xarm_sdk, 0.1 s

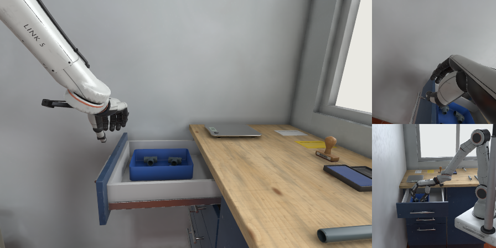R 541 208 928, 26 35 -90, 68 59 43, 40, tips 21 35 176, 30 97 178, 5 97 177, -18 98 173, -39 100 155. Camera 160 -456 1162, 77 58 -26, 61 -79 4
arm.set_servo_cartesian([541.4, 208.4, 928.4, 154.5, -4.8, 133.2])
arm.set_gripper_position(250)
arm.move_thumb(21.5, 35.5, 176.3)
arm.move_index(29.9, 97.2, 178.1)
arm.move_middle(5.3, 96.6, 177.4)
arm.move_ring(-17.7, 97.8, 172.6)
arm.move_little(-38.8, 100.4, 155.3)

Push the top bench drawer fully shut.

arm.set_servo_cartesian([519.9, 257.9, 919.5, 153.6, -11.9, 132.4])
arm.set_gripper_position(251)
arm.move_thumb(21.4, 35.6, 176.3)
arm.move_index(29.6, 97.9, 178.3)
arm.move_middle(5.3, 95.9, 177.4)
arm.move_ring(-17.9, 98.4, 172.6)
arm.move_little(-39.2, 100.6, 155.4)
